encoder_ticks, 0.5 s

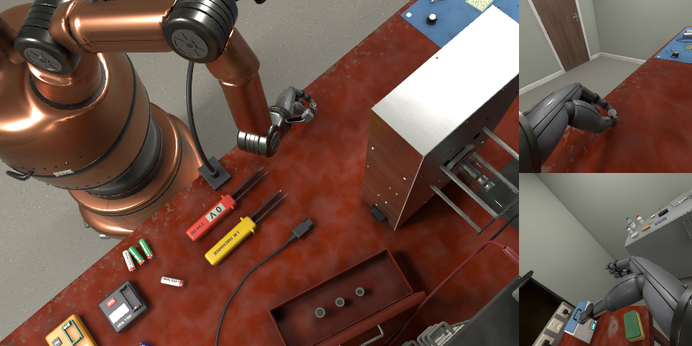R joints -8 35 -6 141 -6 -79 79, 504 -80 326, 68 73 0, 73 -68 -11, 81, tips 13 -10 103, 18 89 104, 3 90 105, -11 90 102. L joints 81 48 9 107 84 -62 47, -1 622 33, -21 61 -76, 94 34 1, 4, tips 13 -27 105, 13 -50 106, 5 -37 58, -8 -34 52. Torso joints 178. Camera 541 716 1102, -32 -17 -93, -9 98 -15
1954,2441,1979,3657,1983,1147,2948,81,13,-10,103,18,89,104,3,90,105,-11,90,102,2974,2591,2146,3267,3007,1340,2580,4,13,-27,105,13,-50,106,5,-37,58,-8,-34,52,178

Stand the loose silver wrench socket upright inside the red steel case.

1954,2441,1979,3657,1983,1147,2948,81,13,-10,103,18,89,104,3,90,105,-11,90,102,2908,2470,2164,3339,3001,1322,2499,0,13,-33,103,14,-44,104,5,-37,57,-8,-35,50,178
